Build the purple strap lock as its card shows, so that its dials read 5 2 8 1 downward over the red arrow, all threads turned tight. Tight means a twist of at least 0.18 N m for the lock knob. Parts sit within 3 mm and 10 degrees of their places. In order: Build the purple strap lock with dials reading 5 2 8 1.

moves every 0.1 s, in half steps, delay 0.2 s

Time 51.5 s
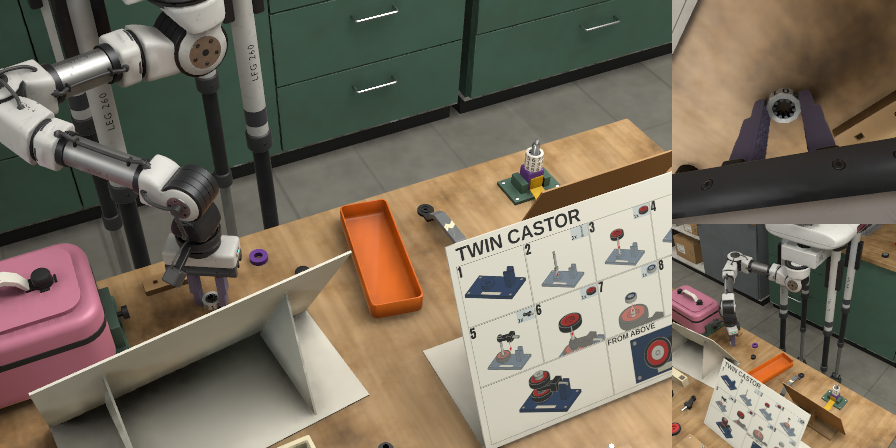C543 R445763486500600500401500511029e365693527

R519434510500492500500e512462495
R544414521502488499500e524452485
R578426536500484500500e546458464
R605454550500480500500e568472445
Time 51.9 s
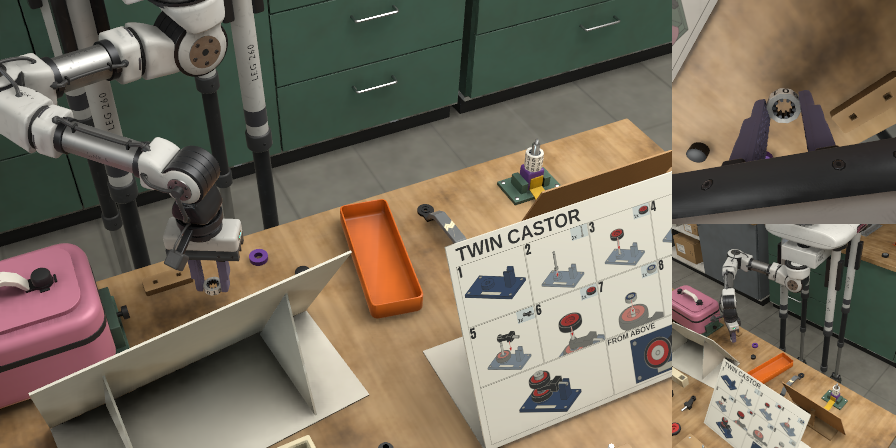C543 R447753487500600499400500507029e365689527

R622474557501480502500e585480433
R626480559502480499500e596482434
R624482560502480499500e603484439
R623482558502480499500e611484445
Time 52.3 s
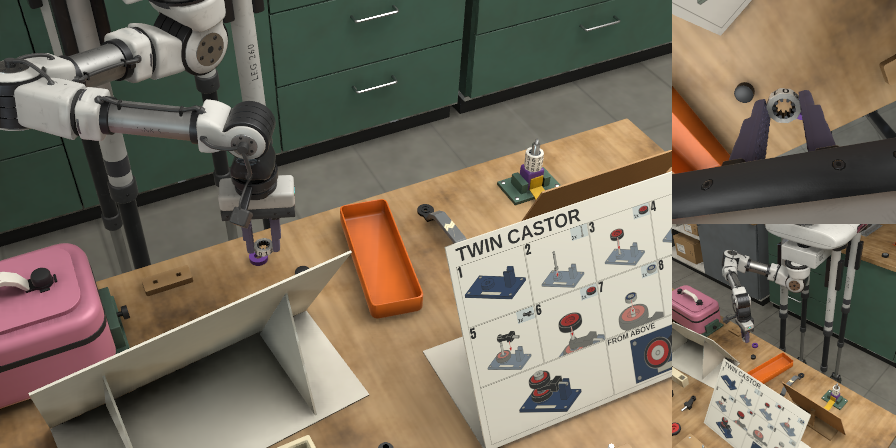C543 R473743499499600500400499491029e384681513

R624482560502480499500e620486453
R624482560499480498500e625488462
R621482560499480498500e629488472
R621482560502480499500e632490482
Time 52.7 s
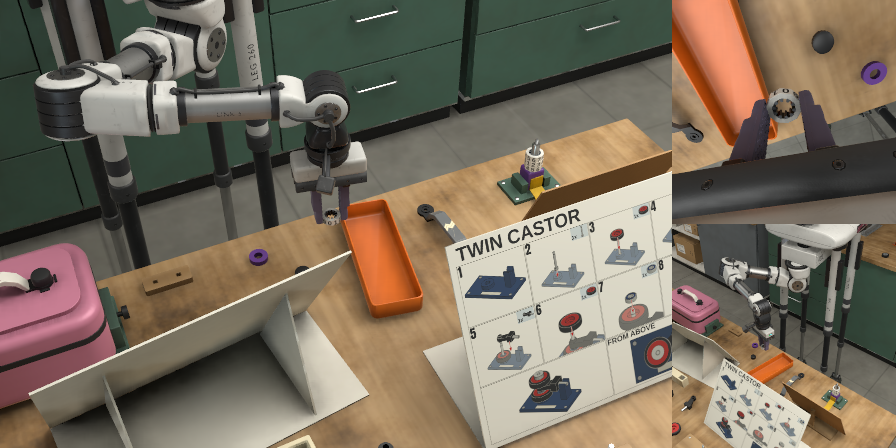C543 R497740510499600500402500478029e403678504

R623484558502480499500e635494493
R623484558500480500500e634494504
R623484558499480498500e632498514
R621484560499480498500e629500525
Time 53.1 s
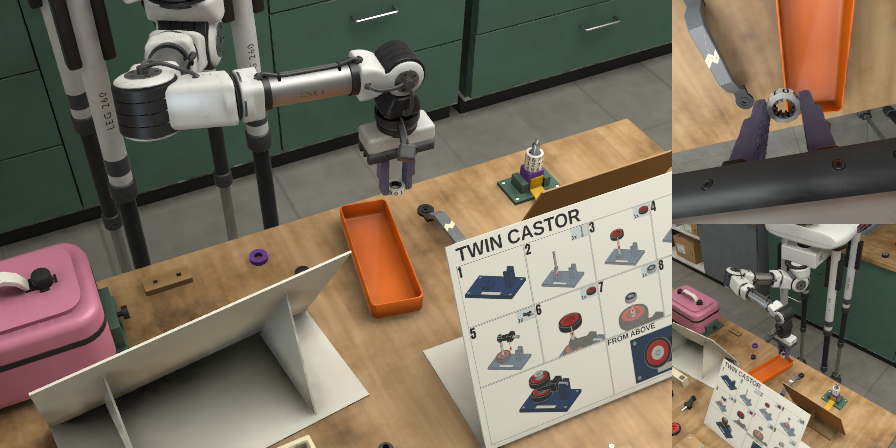C543 R523736523499600500407500464029e432676500

R620484558500480500500e626502534
R622484557500480500500e625504546
R623484558500480497500e620506555
R622484557500480497500e615508565
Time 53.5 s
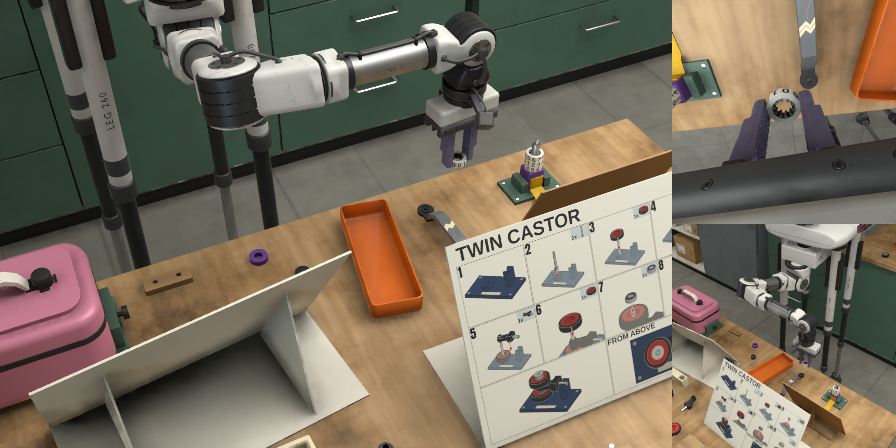C543 R550732536499600500413499450029e461675505

R616488554499482498500e609510573
R607494548499484498500e599512576
R575506533499488498500
R540512516499492498500
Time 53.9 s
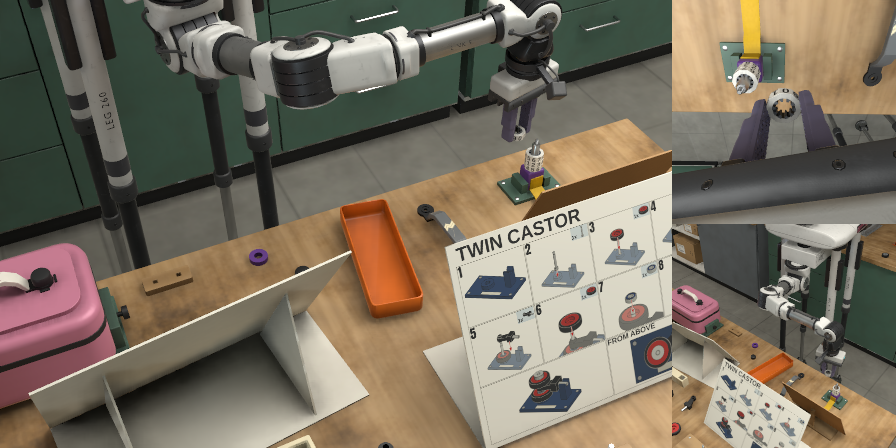C543 R575729548499600500421500439029e487677519

R515510503
hold
hold
hold
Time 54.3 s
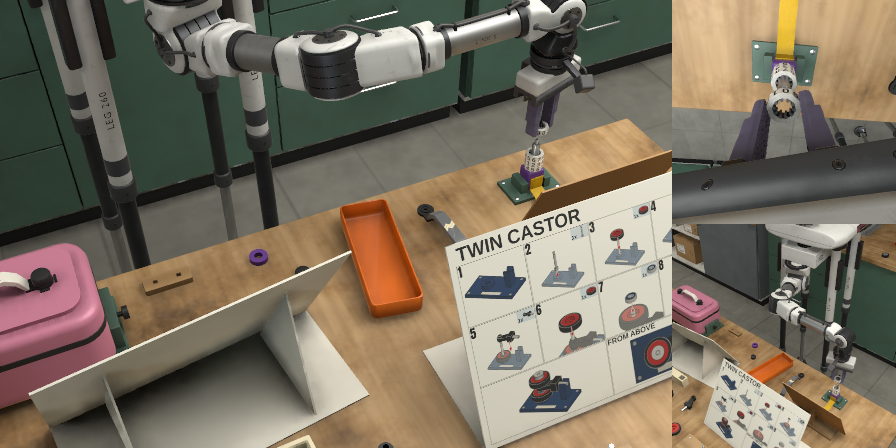C543 R584730552500600500424500435029e497680527

hold
R499500498
hold
R499500498
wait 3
R500516500
R503532500
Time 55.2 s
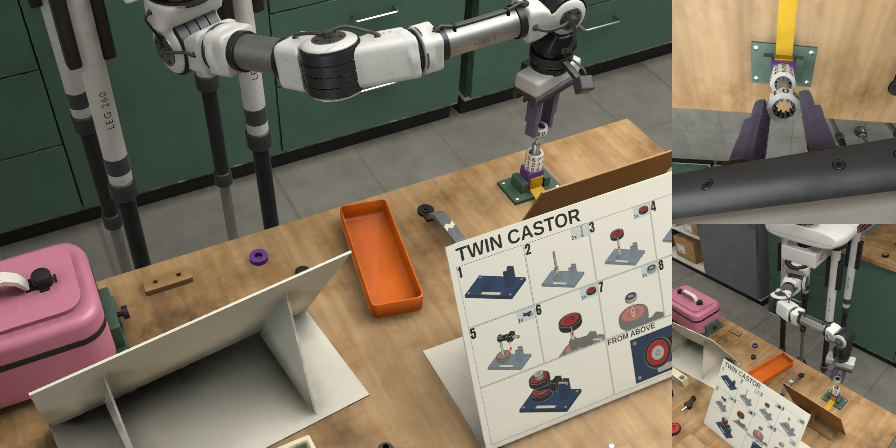C543 R583730552500600500424500435029e497680527

R502548499
R500554500e499522493
R500542500e499514496
R500526497500500500500
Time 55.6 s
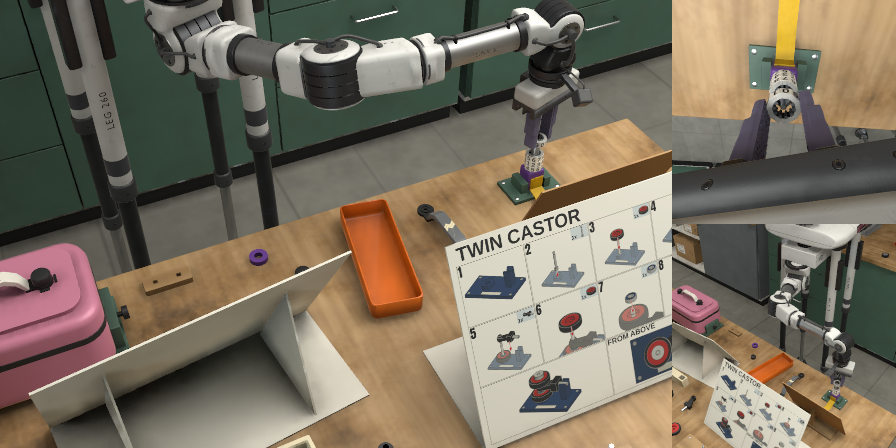C543 R584738552500600500424500435029e497683526

R500510497
hold
hold
R500504497500500500515
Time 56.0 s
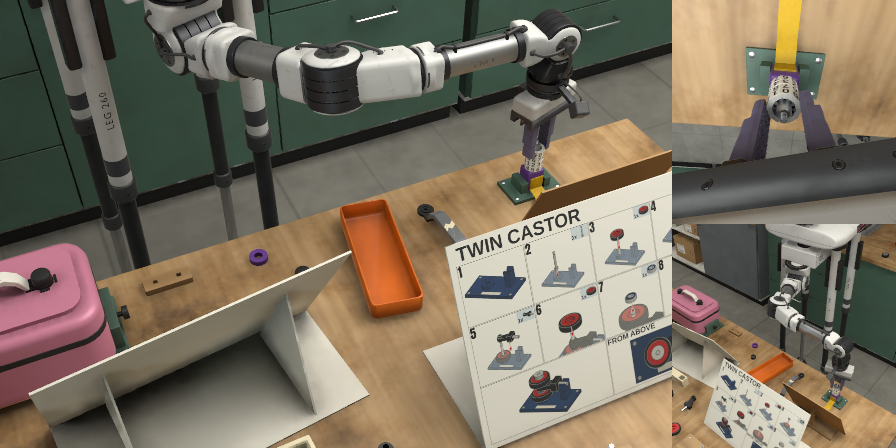C543 R583742552500600500424501435029e497685525

hold
hold
hold
hold
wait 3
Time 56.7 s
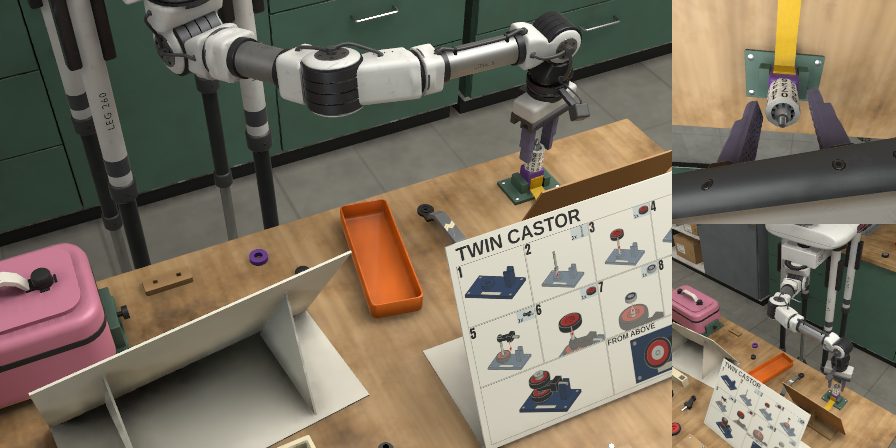C543 R583742551500600500424500435044e497685525

hold
hold
R500500503
hold
R501500502
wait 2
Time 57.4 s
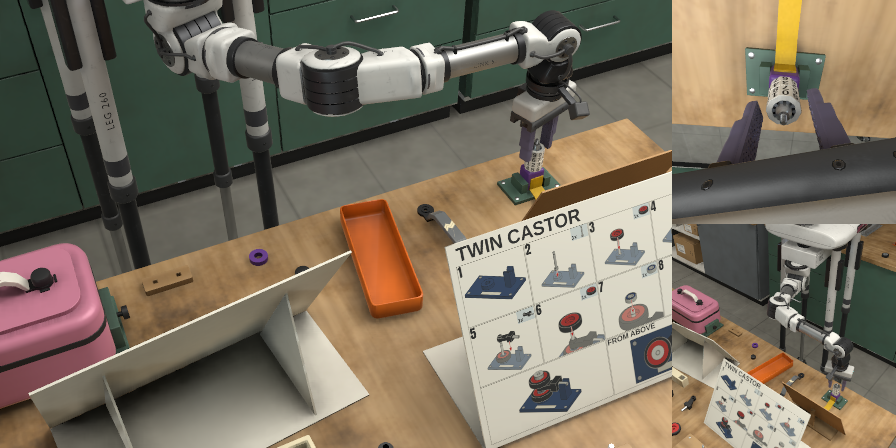C543 R584742552500600500424500435044e497685525

hold
R499472498
R492446496
R457442484e461462473
R419456472
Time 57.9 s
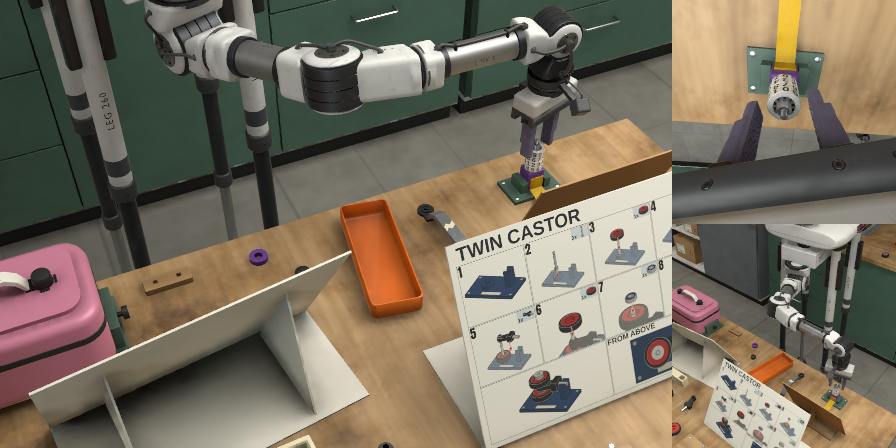C543 R583737551500600500424500435044e496683525

R393480460
R382504456e391488427
R377514454e383490434
R376516456e381496443
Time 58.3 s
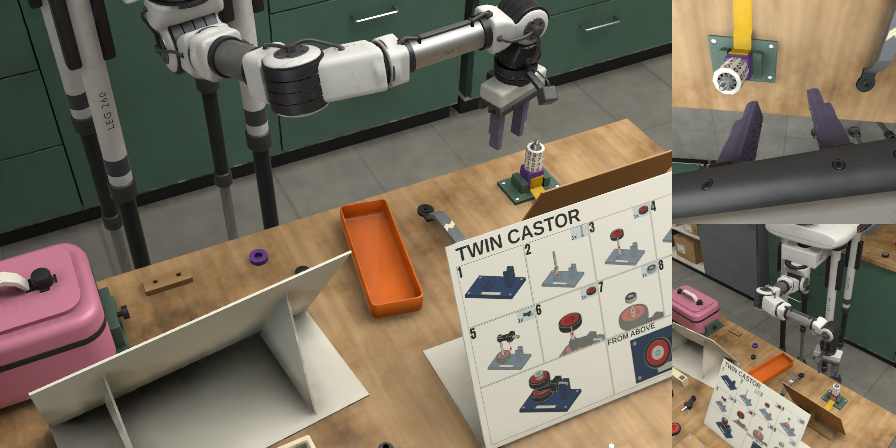C543 R562732544501600500424500435044e477678512

R374518457e378502452
R374518457e371504460
R376516456e369506469
R376516456500500500500e368508481
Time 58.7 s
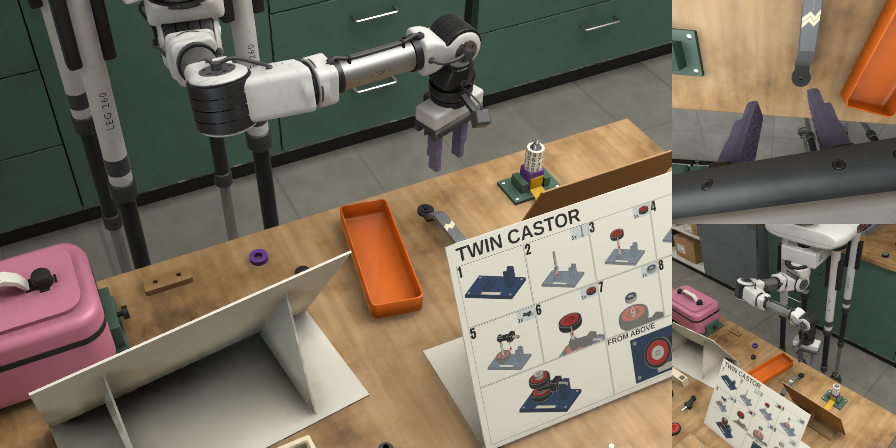C543 R539735536500600500424500435044e458677503

R376518456e364510492
R375518454e361514503
R375518454e360518514
R375518454e362520526
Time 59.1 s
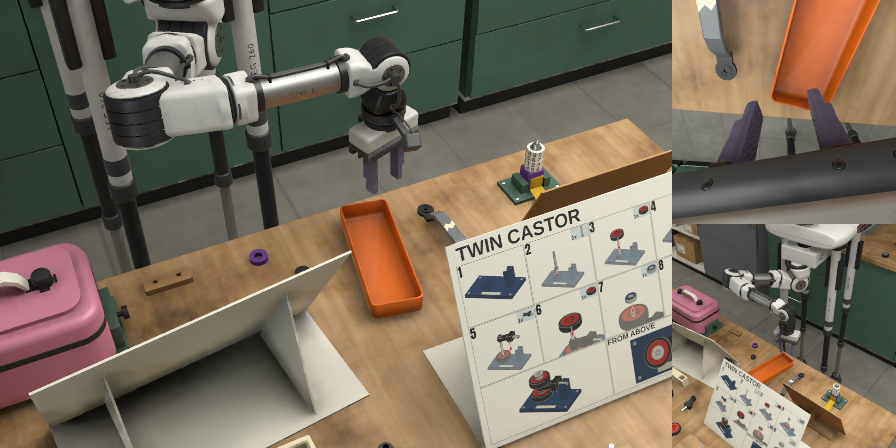C543 R512739527501600500424500435044e429678499

R375518454e362522538
R374520457e365524551
R377528457e373528561
R387540460e384534564
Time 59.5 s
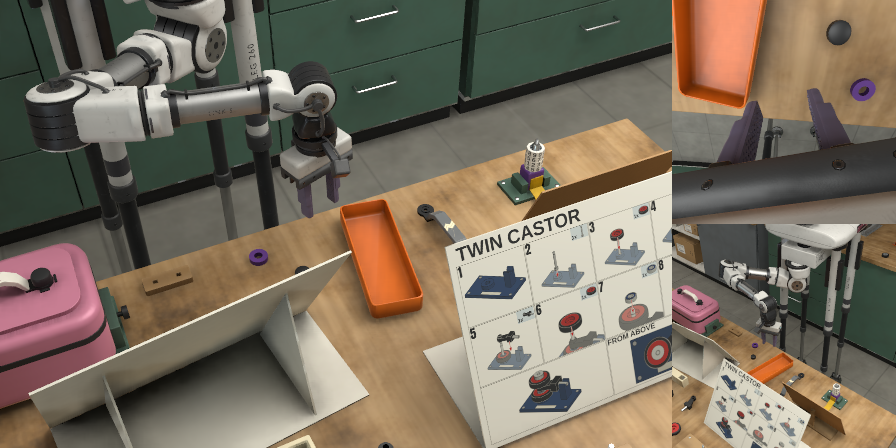C543 R485743517501600500424501435044e399683504

R413554469e421534552
R441562480
R470552489
R489534496
